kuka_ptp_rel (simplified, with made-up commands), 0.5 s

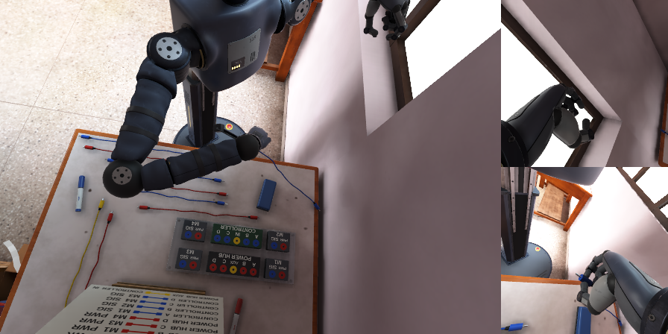R joints 76 54 -88 129 102 -59 -42, 320 -94 200, 0 0 -100, -34 94 0, 1, tips 17 36 106, 19 58 107, 6 45 63, -10 43 56, -22 42 51. L joints 12 124 44 136 93 -66 72, 386 212 587, 50 0 -87, -87 0 -50, 12, tips 17 -28 106, 17 -66 108, 6 -43 74, -10 -40 66, -21 -39 60. Torso joints 771. Base. Camera 552 -450 1044, -19 34 -92, 62 77 16

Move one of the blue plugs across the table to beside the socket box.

R: PTP_REL {A1 -10.18, A2 6.40, A3 -4.94, A4 -0.05, A5 -5.20, A6 3.17, A7 -15.59}
R: GRIP(0.0)
L: GRIP(12.2)
